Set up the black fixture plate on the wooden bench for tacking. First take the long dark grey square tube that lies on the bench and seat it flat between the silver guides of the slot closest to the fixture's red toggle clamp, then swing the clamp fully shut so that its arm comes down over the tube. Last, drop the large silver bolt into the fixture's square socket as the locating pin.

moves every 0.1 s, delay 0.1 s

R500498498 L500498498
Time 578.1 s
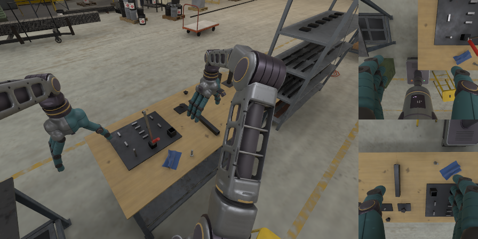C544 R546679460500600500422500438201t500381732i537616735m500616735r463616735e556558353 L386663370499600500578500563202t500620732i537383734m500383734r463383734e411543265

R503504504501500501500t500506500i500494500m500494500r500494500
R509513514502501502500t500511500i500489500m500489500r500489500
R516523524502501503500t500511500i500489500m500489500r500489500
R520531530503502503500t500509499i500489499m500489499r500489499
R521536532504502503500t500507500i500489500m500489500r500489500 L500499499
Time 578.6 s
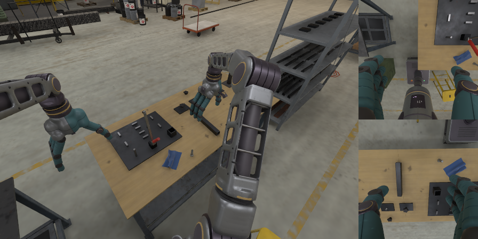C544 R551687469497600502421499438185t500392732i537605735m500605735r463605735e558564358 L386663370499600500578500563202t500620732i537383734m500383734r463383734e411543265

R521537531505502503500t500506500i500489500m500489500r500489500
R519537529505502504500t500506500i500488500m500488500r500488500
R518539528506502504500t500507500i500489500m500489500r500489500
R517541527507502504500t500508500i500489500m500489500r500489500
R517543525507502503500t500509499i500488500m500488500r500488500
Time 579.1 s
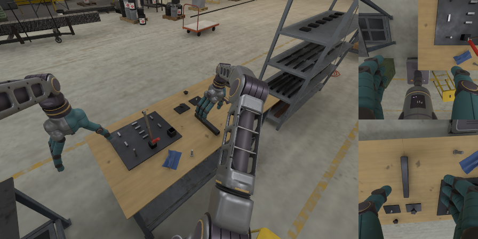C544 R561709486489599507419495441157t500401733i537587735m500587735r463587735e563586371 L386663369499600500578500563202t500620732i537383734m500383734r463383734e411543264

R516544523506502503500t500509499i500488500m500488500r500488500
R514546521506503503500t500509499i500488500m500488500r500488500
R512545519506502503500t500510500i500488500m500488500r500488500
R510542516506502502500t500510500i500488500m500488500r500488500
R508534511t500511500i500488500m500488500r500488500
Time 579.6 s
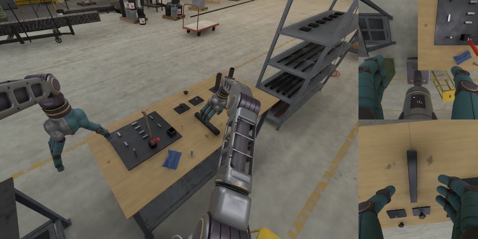C544 R569734498483598513418494443127t500414732i537569735m500569735r463569735e568612379 L386663369499600500578500563202t500620732i537383734m500383734r463383734e411543264

R505523507504501501500t500512500i500488500m500488500r500488500
R502511503t500512500i500488500m500488500r500488500
Rt500511500i500489500m500489500r500489500
Rt500512500i500495500m500495500r500495500
R500497498t500512500i500496500m500496500r500496500
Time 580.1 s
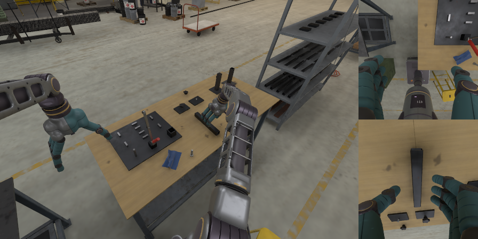C544 R571744501482597517417494444094t500430732i537552735m500552735r463552735e569623381 L386663369499600500578500563202t500620732i537383734m500383734r463383734e411543264

Rt500512500
Rt500512500
Rt500503500i500497500m500497500r500497500
Rt500511498i500492499m500492499r500492499
Rt500503500i500498500m500498500r500498500
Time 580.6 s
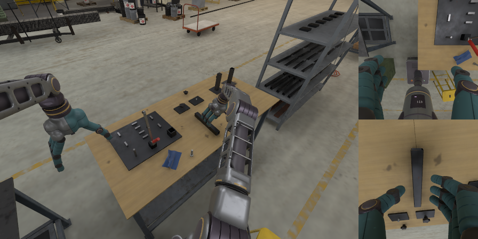C544 R571744501482597517417495444077t500444732i537549735m500549735r463549735e569622381 L386663369499600500578501563202t500620732i537383734m500383734r463383734e411543264

R498507499500500499500t500505500i500495500m500495500r500495500
R497521500499500498500t500504501i500496500m500496500r500496500
R496531499498500498500i500495500m500495500r500495500
R497531498t500505500i500495500m500495500r500495500
R499525497t500505500i500495500m500495500r500495500
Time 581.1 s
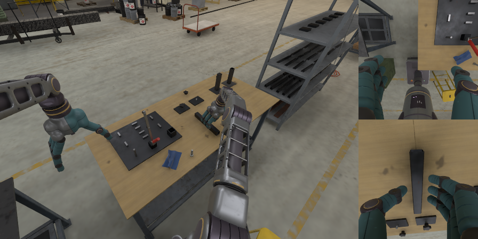C544 R570754502484598515417495444062t500451732i537542734m500542734r463542734e567631383 L386663369499600500578500563202t500620732i537383734m500383734r463383734e411543264

R501518496t500505500i500495500m500495500r500495500
R501510496t500505500i500495500m500495500r500495500
Rt500505500i500495500m500495500r500495500
Rt500505500i500495500m500495500r500495500
R499497498t500505500i500495500m500495500r500495500
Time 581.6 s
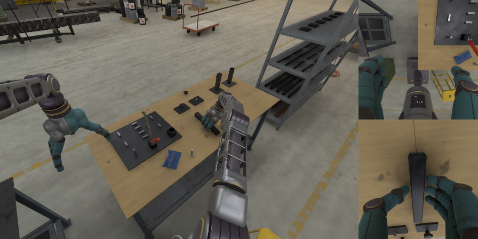C544 R571762501484598515417495444048t500458732i537534734m500534734r463534734e566638384 L386663369499600500578500563202t500620732i537383734m500383734r463383734e411543264

Rt500505500i500495500m500495500r500495500
Rt500505500i500495500m500495500r500495500
Rt500505500i500495500m500495500r500495500
Rt500500501i500495500m500500501r500501500
Rt500508498i500497499m500497499r500496499
Rt500518494i500492497m500492497r500491497
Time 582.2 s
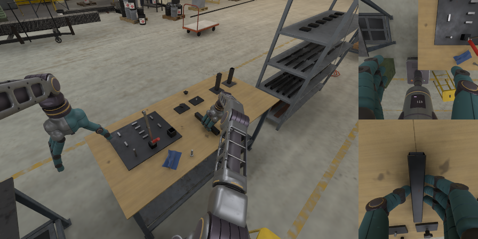C544 R571762501484598516417496444038t500463733i537528735m500529735r463529735e566638384 L386663369499600500578501563202t500620732i537383734m500383734r463383734e411543264

Rt500528489i500488495m500486495r500486495
Ri500487495
Rt500527490i500486496m500486496r500485496
Rr500486496
hold
hold
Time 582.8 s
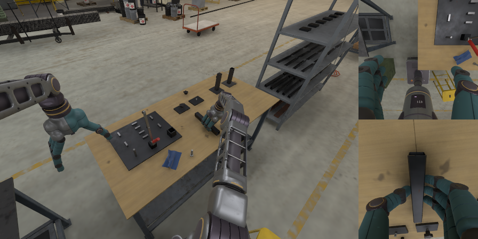C544 R571763501484598515417495444034t500465731i537527734m500527734r463528734e566638384 L386663369499600500578501563202t500620732i537383734m500383734r463383734e411543264

hold
R499488496
R499478495
R499469496
R499467496
R500471496
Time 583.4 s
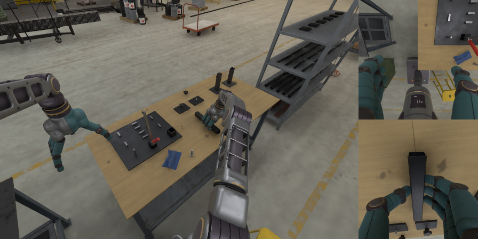C545 R570757500485598515417496445034t500466731i537527734m500528735r463528735e567630383 L386663369499600500578501563202t500620732i537383734m500383734r463383734e411543264

R500479497
R500488497
R500494498
hold
hold
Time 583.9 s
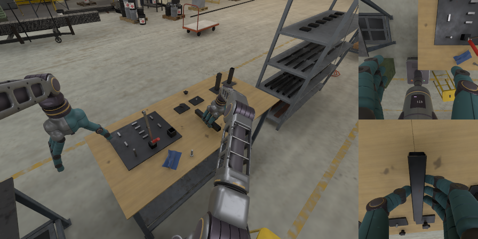C545 R570749500485598515417496444034t500466731i537527734m500528735r463528735e567625382 L386663369499600500578501563202t500620732i537383734m500383734r463383734e411543264

hold
hold
R499494497502500501500
R499493496
R500492496
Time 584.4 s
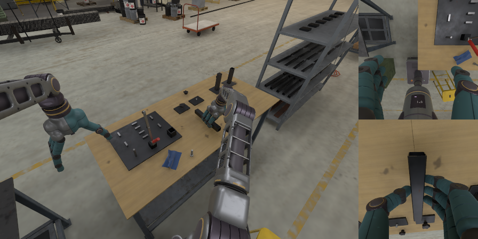C545 R570749499485598515417496444034t500466731i537527734m500528735r463528735e568624382 L386663369499600500578501563202t500620732i537383734m500383734r463383734e411543264

hold
hold
hold
R487488502501504501500
R473481506501508501500
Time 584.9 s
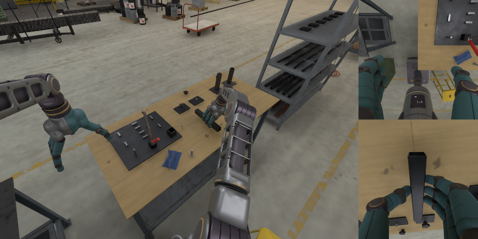C545 R570749499485598515417495445034t500466731i537527734m500528735r463528735e568623381 L386663369499600500578501563202t500620732i537383734m500383734r463383734e411543264

R460474509501510500500
R456472509501512500500
R452471511501513500500
R454471511501513500500
R453472511501513501500
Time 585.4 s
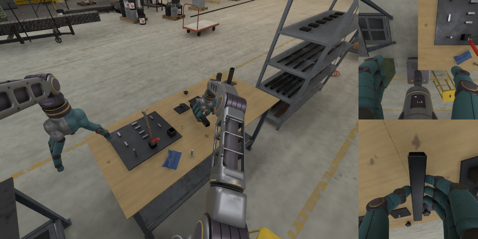C545 R548737506488598519406495465034t500466731i537527734m500528735r463528735e556614383 L386663369499600500578501563202t500620732i537383734m500383734r463383734e411543264

R454473511502513501500
R452474510502513501500
R451476508502513500500
R449479505502514500500m500485494r500485494
R448483502502515500500
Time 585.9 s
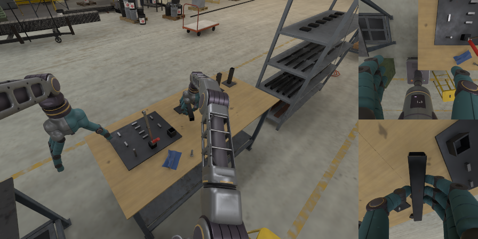C545 R522726513493597521401495491034t500466731i537527734m500528735r463528735e538610385 L386663369499600500578501563202t500620732i537383734m500383734r463383734e411543264

R447487500502515500500
R447491497502514500500
R447497493502514500500
R447501490502514500500
R448505487502514500500
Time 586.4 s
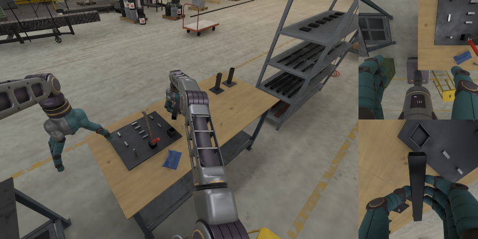C545 R493723512499597523402495520033t500465731i537527734m500527735r463528735e517610385 L386663369499600500578501563202t500620732i537383734m500383734r463383734e412543264

R450508484502514500500
R452512482502514500500
R453514480502513500500
R454515480501512500500
R455515480501512500500
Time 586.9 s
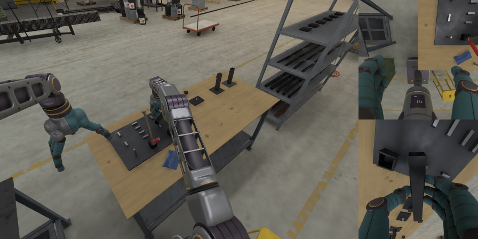C545 R466732505506597523411494546033t500465731i537527734m500527735r463528735e498613382 L387663369499600500578501563202t500620732i537383734m500383734r463383734e412543264

R455516479502513499500
R456516478502513499500
R458513476502512500500
R464509476502510500500
R468506474501507499500
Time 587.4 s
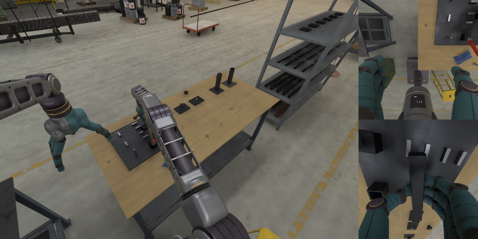C545 R443743494511597522426494566033t500465731i537527734m500527735r463528734e480624378 L387663369499600500578501563202t500620732i537383734m500383734r463383734e412543264

R471505473501505499500
R472504472501504500500
R474503470500504500500
R475501469500504499500
R477500470501504499500
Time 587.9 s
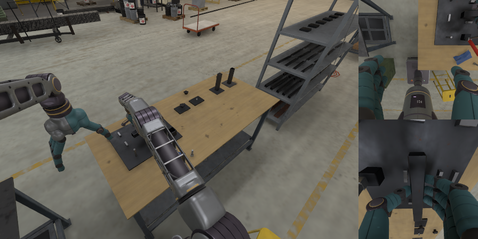C544 R427748480514597521433494574033t500465731i537527734m500527735r463528734e469623372 L387663369499600500578501563202t500620732i537383734m500383734r463383734e412543264

R481499475501503499500
R487498482500502499500
R494496490
R499496496500501500500
hold
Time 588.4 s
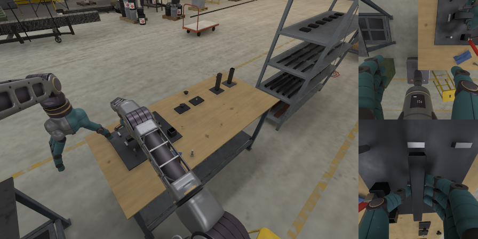C544 R419749471515597520436494577033t500465731i537527734m500527735r463528734e462619367 L387663369499600500578500563202t500620732i537383734m500383734r463383734e413543264

hold
hold
hold
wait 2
R502496498501500498500
hold
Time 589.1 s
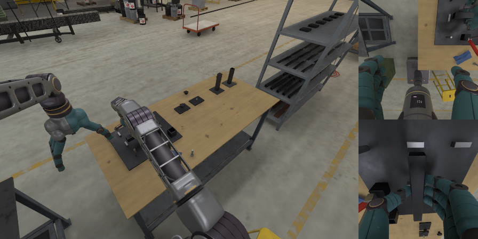C544 R419749471515597520437494577033t500465731i537527734m500527735r463528734e463619367 L387663369499600500578500563202t500620732i537383734m500383734r463383734e412543264

R500495497
hold
R500496497
R500498496
R499500496501500500500
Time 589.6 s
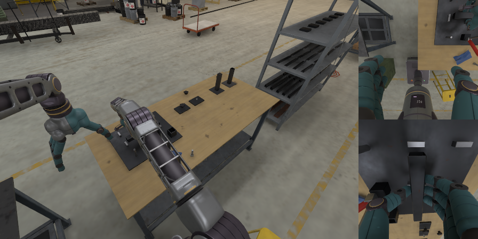C544 R420750471516597520437494577033t500465731i537527734m500527735r463528734e462620367 L387663369499600500578501563202t500620732i537383734m500383734r463383734e413543264

R498500496
R499500496
R500500496
R500501497
R500501497
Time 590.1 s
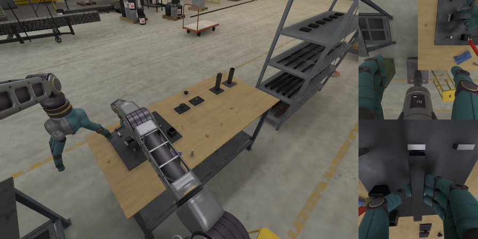C544 R419752470515597520437494577033t500465731i537527734m500527735r463528734e462620367 L387663369499600500578500563202t500620732i537383734m500383734r463383734e413543264

R500501497
R501500498
R501500498
R500500498
R500500498
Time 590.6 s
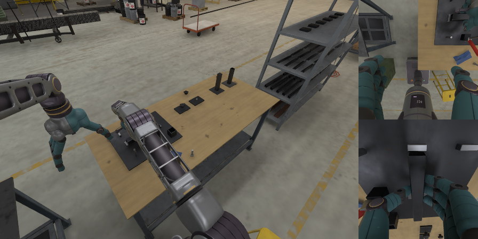C544 R419756470515597520437494577033t500465731i537527734m500527735r463528734e462623367 L387663369499600500578500563202t500620732i537383734m500383734r463383734e412543264

R500500498
R500499498
Rt500526491r500485495
hold
hold
R501497498501501500500t500513496i500493498m500492498r500492498
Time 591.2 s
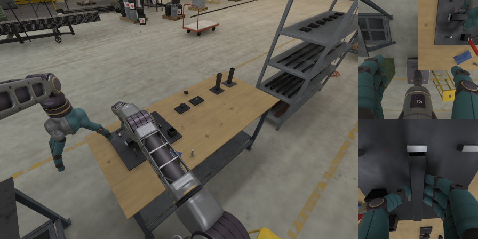C544 R419757470515597520437494577034t500465732i537527734m500527735r463528735e462624367 L387663369499600500578501563202t500620732i537383734m500383734r463383734e413543264

R501494498t500501500i500500501m500500501r500500501
R501481495500499500500t500499500i500501500m500501500r500501500
R501467489500496500500t500499500i500502500m500502500r500502500
R505465477498490499500t500498499i500502499m500502499r500503499
R510473465496485499500t500495500i500507500m500507500r500507500
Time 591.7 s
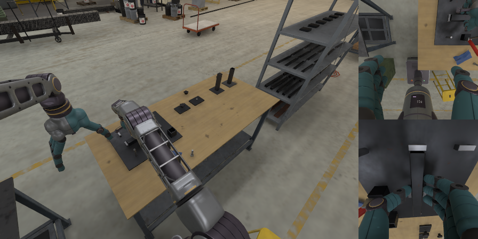C545 R419751469513597521435492576036t500464732i537528735m500528735r463529735e463615366 L387663369499600500578501563202t500620732i537383734m500383734r463383734e413543264

R514478456495483499500t500495500i500509500m500508500r500508500
R516477452494482498500t500497500i500507500m500507500r500506500
R518477451494482498500t500499500
R522477453494483498500
R525477453493483497500
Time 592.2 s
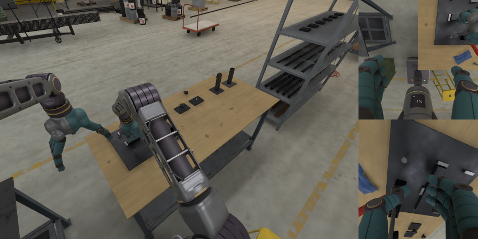C544 R425739450508598519416496554049t500459732i537537735m500537735r463537735e472584359 L387663370500600500578501563202t500620732i537383734m500383734r463383734e412543265

R528477455493482496500
R531480460493482496500
R535484463493483496500
R540488470494483495500
R545493476494482495500
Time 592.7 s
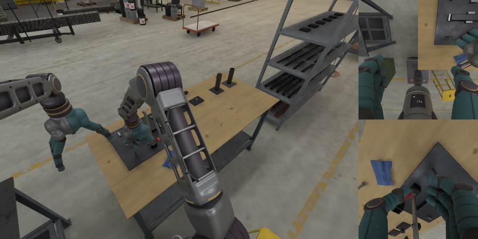C544 R441727424506599514402503518050t500459732i537538735m500538735r463537735e489562352 L387663370500600500578501563202t500620732i537383734m500383734r463383734e412543265

R549499482494482495500
R553503488495483495500
R551505492495483495500
R546504495496484496500
R537499503497490497500
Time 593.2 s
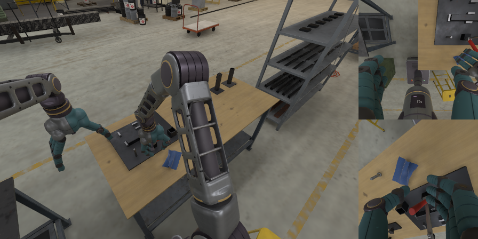C544 R467727415509599510402510483050t500459732i537538735m500538735r463537735e506555351 L387663370499600500578501563202t500620732i537383734m500383734r463383734e412543265

R526495509
R513495508
hold
hold
hold
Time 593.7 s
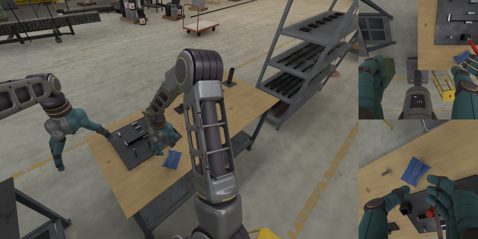C544 R479727418510599508404511474050t500459732i537538735m500538735r463537735e514555353 L386663370499600500578501563202t500620732i537383734m500383734r463383734e412543265

hold
R501498498
R498494502
R492487508501499499500
R488482513
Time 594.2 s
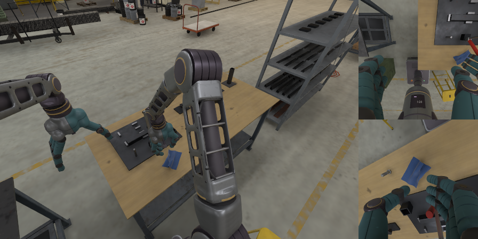C544 R479727418510599508404512474050t500459732i537538735m500538735r463537735e514555353 L386663370499600500578500563202t500620732i537383734m500383734r463383734e412543265

R486482515
R484482522
R478478530
R475480535
R476486535501501501500r500498499
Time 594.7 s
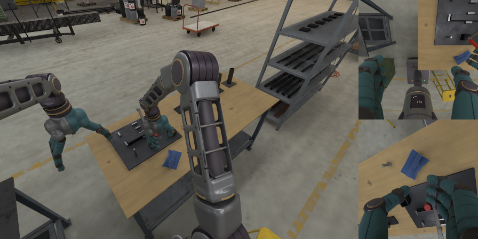C544 R471718428512599508405514472050t500459732i537538735m500538735r463539735e511557355 L386663370499600500578500563202t500620732i537383734m500383734r463383734e412543266

R478493533
R479497532
R481500530
R483502527
R486504521
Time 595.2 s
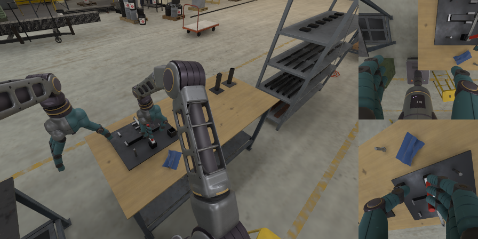C544 R459715446512599506405513472050t500459732i537538735m500538735r463538735e504568363 L387663370499600500578500563202t500620732i537383734m500383734r463383734e412543265

R489505518
R491505514
R492505511
R493505510r500502501
R493505510r500503501
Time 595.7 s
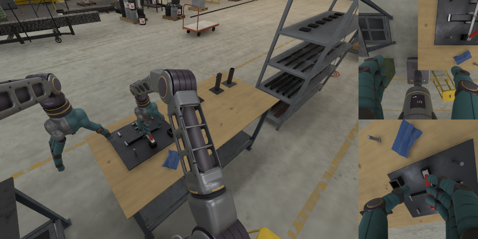C544 R454718455511599507405513472050t500459732i537538735m500538735r463536734e499577368 L387663370499600500578500563202t500620732i537383734m500383734r463383734e412543265

R493506509
R494506508r500503501
R495505506
R494505506
R495504505r500505501
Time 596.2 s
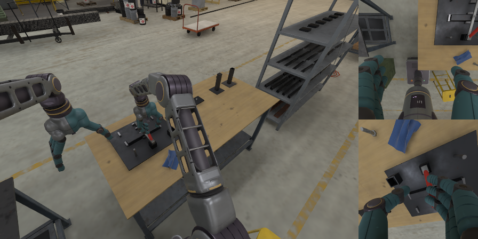C544 R451722460511599508405513473050t500459732i537538735m500538735r463535734e497583370 L387663370499600500578501563202t500620732i537383734m500383734r463383734e412543265

R497503502r500508502
R498502502r500510503
Rr500512503
Rr500513504
R501497497i500499500m500499500r500506503
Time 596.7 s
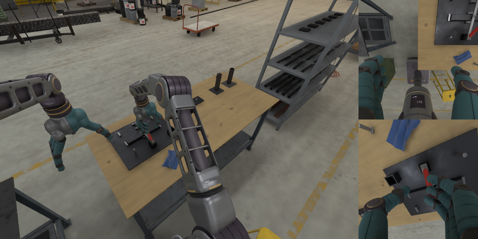C544 R450723462510599509405512472050t500459732i537538735m500538735r463531733e496584372 L386663370499600500578500563202t500620732i537383734m500383734r463383734e412543266

R507488488t500505499i500497499m500496499r500502501
R518485480t500512497i500493498m500493498r500495499 L500498498
R533488476499501501500t500519494i500490497m500490497r500489497
R544497476497500503500t500516495i500491498m500491498
R551505480497500504500t500494502i500503501m500503501r500504501e533487499
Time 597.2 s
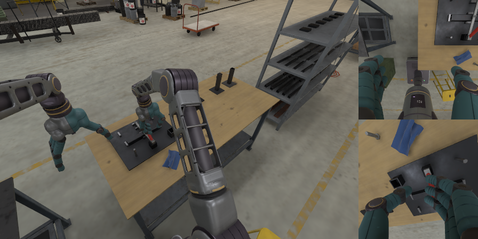C544 R458719455510599509404512473034t500469729i537532733m500532733r463530733e504574366 L387663369500600500578500563202t500620732i537383734m500383734r463383734e413543265

R552510482496500504500i500506502
R551511482496500504500m500506502
R550510482496501504500t500494502 L498499499
R550510481496501504500
R549512481496500504500
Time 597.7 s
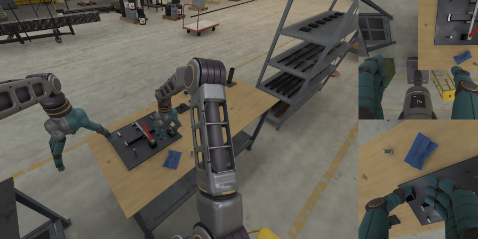C544 R482724446503600505404504472041t500465731i537534734m500534734r463534734e523566364 L387663370499600500578501563202t500620732i537383734m500383734r463383734e412543265

R549515481497500504500
R549517482497500504500
R547518483498500503500
R544519484498500502500
R539519484498500502500
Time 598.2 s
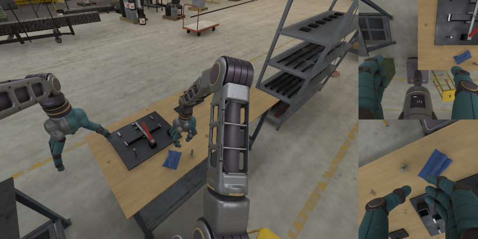C544 R511734436495600500404495472042t500463732i537534734m500534734r463534734e542565363 L386663370499600500578500563202t500620732i537383734m500383734r463383734e411543265

R532516487
R524511491499501501500
R514506493
hold
hold
